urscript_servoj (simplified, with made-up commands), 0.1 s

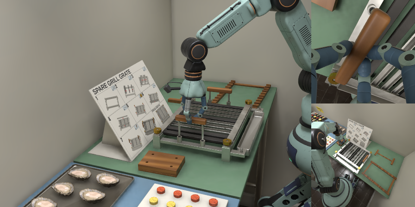R joints -23 16 97 -4 56 132, 444 190 143, 3 2 -100, -29 -96 -3, 16, tips 0 -23 147, 10 7 144, -9 7 144. Torso joints 230. Base. Camera 380 1325 664, 16 -91 -38, -99 -15 -4
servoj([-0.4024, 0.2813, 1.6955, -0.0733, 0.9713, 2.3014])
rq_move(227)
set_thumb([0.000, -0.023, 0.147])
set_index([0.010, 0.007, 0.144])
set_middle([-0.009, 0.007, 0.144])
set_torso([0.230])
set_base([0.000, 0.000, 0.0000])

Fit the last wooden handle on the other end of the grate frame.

servoj([-0.3999, 0.2858, 1.7026, -0.0693, 0.9580, 2.2920])
rq_move(254)
set_thumb([0.000, -0.008, 0.140])
set_index([0.012, -0.001, 0.142])
set_middle([-0.010, -0.003, 0.142])
